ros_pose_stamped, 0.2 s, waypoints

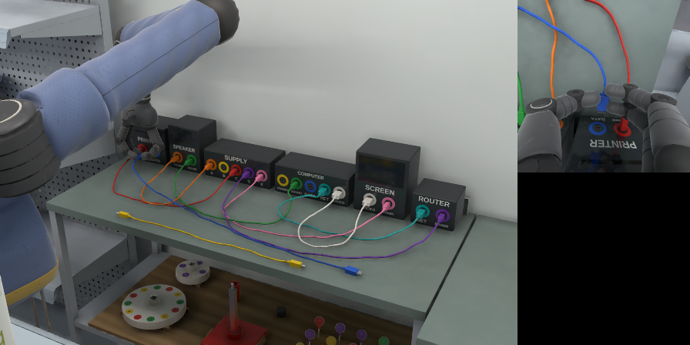R 709 250 49, -8 5 -100, -28 96 7, 7, tips 0 -17 159, 15 10 160, -15 15 161. Base. Camera -396 -1181 824, 68 60 -42, 65 -76 -2
pose: {position: {x: 0.7086, y: 0.2503, z: 0.0491}, orientation: {x: 0.142, y: -0.989, z: -0.029, w: 0.037}}
gripper: {position: 0.0069}
thumb: {thumb_x: 0.0000, thumb_y: -0.0166, thumb_z: 0.1587}
index: {index_x: 0.0152, index_y: 0.0104, index_z: 0.1598}
middle: {middle_x: -0.0152, middle_y: 0.0152, middle_z: 0.1608}
base: {forward: 0.0000, left: 0.0000, turn_left: 0.000}

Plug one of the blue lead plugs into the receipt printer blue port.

pose: {position: {x: 0.7168, y: 0.2512, z: 0.0501}, orientation: {x: 0.142, y: -0.989, z: -0.029, w: 0.038}}
gripper: {position: 0.0000}
thumb: {thumb_x: 0.0000, thumb_y: 0.0070, thumb_z: 0.1426}
index: {index_x: 0.0152, index_y: -0.0076, index_z: 0.1481}
middle: {middle_x: -0.0152, middle_y: -0.0071, middle_z: 0.1485}
base: {forward: 0.0001, left: 0.0000, turn_left: 0.000}
